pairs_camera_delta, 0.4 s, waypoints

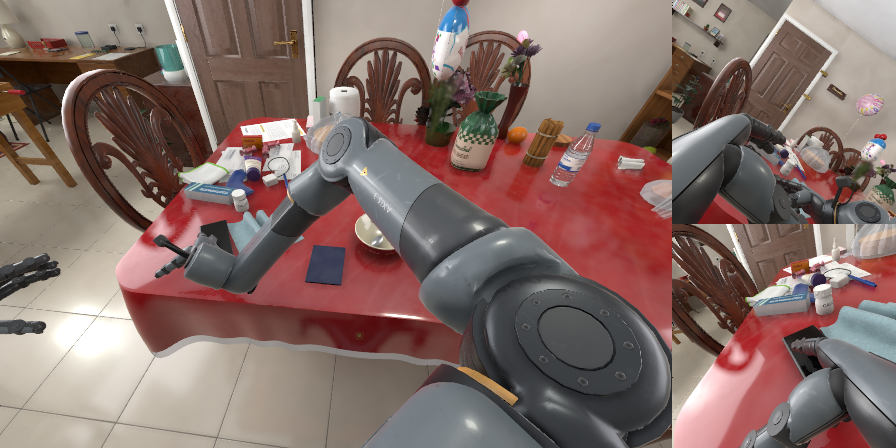R -381 92 697, -77 43 47, 19 -55 81, 96, tips 35 -15 121, 32 133 107, 6 147 107, -13 38 59. L -479 112 448, 87 -18 47, 43 75 -51, 96, tips 17 13 122, 29 -106 123, 6 -107 125, -18 -107 121. Head -38 42. Camera 566, 0 -74 -67

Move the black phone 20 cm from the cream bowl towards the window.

R: position x=+20 y=+31 z=-27 rotation rx=-1.4 ry=-0.3 rz=+0.9 thumb thumb_x=+0 thumb_y=+0 thumb_z=+0 index index_x=+0 index_y=-1 index_z=+1 middle middle_x=+0 middle_y=-3 middle_z=+4 ring ring_x=+0 ring_y=+0 ring_z=+0 | L: position x=-1 y=+1 z=+1 rotation rx=-0.1 ry=+0.0 rz=+0.0 | head pan=-0.5 tilt=-0.3
